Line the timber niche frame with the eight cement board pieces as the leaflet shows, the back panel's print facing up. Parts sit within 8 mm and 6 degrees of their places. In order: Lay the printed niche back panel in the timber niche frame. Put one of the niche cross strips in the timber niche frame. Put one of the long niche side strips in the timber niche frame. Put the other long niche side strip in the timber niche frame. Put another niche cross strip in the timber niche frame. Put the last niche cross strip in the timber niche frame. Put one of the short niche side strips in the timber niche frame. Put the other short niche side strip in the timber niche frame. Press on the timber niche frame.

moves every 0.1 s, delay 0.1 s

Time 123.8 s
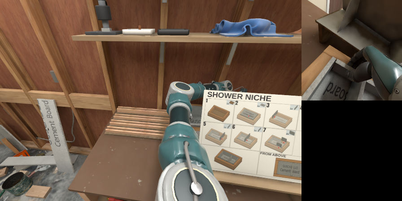C533 R615623365520598502496502400009t515533625i521557626m504557625r487555622l473553610e533564349 E434533

R499500498t500503499i500498499r500499500
R499501498t499500500i500499500m500499500r500499500
Rt500499500i500501500m500501500r500501500l500501500
Rt500499500i500502500m500502500r500502500l500502500
R500499499t500498500i500503500m500504500r500503500l500503500
R500496499t500497500i500503500m500504500r500504500l500504500
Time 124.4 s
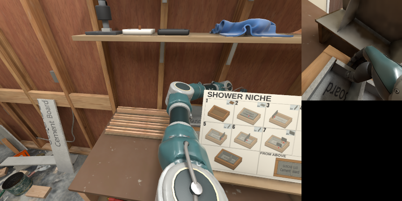C533 R614624365520598502496502400012t515531625i521558626m504557625r487556622l473554610e533564349 E434533

R499486499t500493500i500509500m500509500r500511500l499511500
R497476499t500489500i500513500m500513500r500515500l500517500
R490467503500497500500t500489500i500514500m500513500l500518500
R480462508500493500500m500510500r500510500l500513500e481491502
R469467513500489500500r500506500
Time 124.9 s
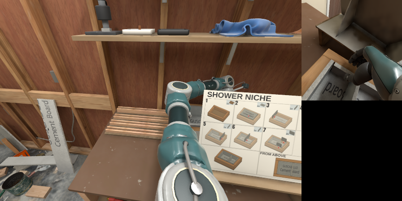C533 R613615365520598502497502400036t515520625i521572626m504572625r487571622l473572610e530563350 E434533

R461474517500487500500
R458477520500486499500
R458478520500486500500
R459479518500485500500e467492497
R461479517500486500500e468490494
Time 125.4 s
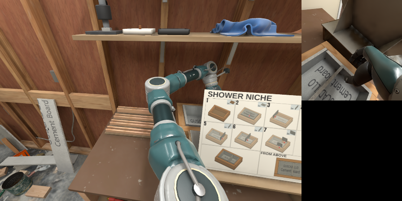C533 R593599375519598507521503402045t514517625i521576626m504577625r487577622l472578610e509559350 E434533

R466481515500488500500
R473485513500490500500
R481490509500493500500
R488493505500496500500
R495496501
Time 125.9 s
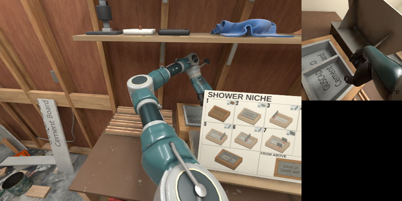C533 R577591384518598511541503409045t514517625i521576626m504577625r487577622l472578610e495556347 E434533

R499499499500499501500
hold
hold
hold
hold
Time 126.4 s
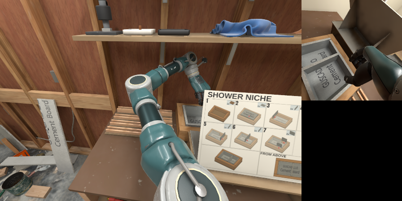C533 R575590385517598511543503410045t514517625i521576626m504577625r487577622l472578610e494556346 E434533

R501499498
hold
hold
R501500498
hold
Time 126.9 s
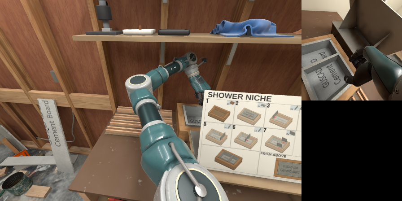C533 R575590385516598511543503410045t514517625i521576626m504577625r487577622l472578610e494556346 E434533

hold
hold
hold
hold
hold
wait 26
done
